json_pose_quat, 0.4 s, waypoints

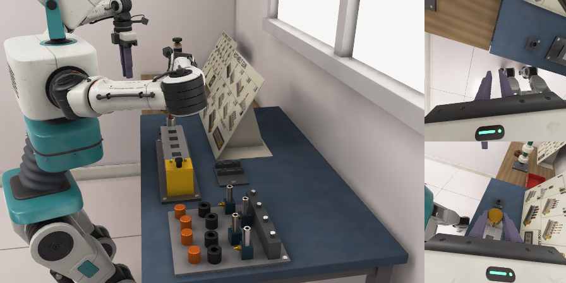R 379 -44 150, 13 69 -71, 98 -18 1, 41. L 354 284 180, 0 0 -100, 8 -100 0, 21. Base. Camera -139 -1243 627, 45 79 -43, 87 -50 -1
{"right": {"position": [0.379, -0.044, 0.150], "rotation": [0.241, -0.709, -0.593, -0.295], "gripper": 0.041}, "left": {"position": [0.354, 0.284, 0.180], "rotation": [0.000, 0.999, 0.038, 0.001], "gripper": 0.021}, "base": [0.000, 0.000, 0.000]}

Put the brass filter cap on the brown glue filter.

{"right": {"position": [0.382, -0.041, 0.146], "rotation": [0.241, -0.710, -0.592, -0.297], "gripper": 0.031}, "left": {"position": [0.353, 0.284, 0.180]}}
